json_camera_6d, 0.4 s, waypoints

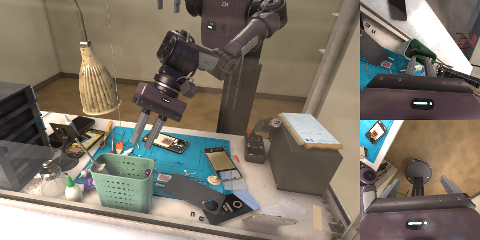R -48 -453 902, -5 85 52, -59 -44 68, 110. L -86 48 508, -42 91 5, -80 -34 -49, 23. Camera 494, 5 -85 -52
{"right": {"position": [-0.048, -0.453, 0.902], "rotation": [-0.807, 0.276, -0.523, -0.589, -0.444, 0.675], "gripper": 0.110}, "left": {"position": [-0.086, 0.048, 0.508], "rotation": [0.429, 0.247, -0.869, -0.801, -0.340, -0.493], "gripper": 0.023}}

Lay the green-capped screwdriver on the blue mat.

{"right": {"position": [-0.048, -0.453, 0.902], "rotation": [-0.806, 0.275, -0.523, -0.589, -0.443, 0.675], "gripper": 0.110}, "left": {"position": [-0.089, 0.058, 0.506], "rotation": [0.054, 0.043, -0.998, -0.903, -0.425, -0.067], "gripper": 0.023}}
